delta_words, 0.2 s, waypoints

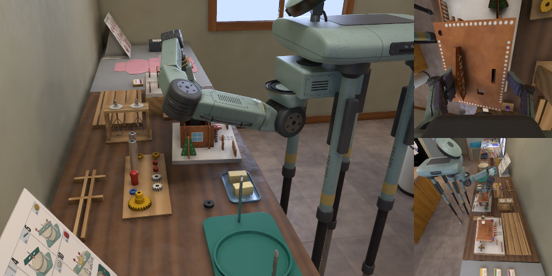R -64 518 1333, 23 97 1, -97 23 -8, 93. Base. Camera 678, 0 45 89, 100 -1 0

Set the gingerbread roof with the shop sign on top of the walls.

R down 4 near 16 tipaway 0 close 5 B500500500
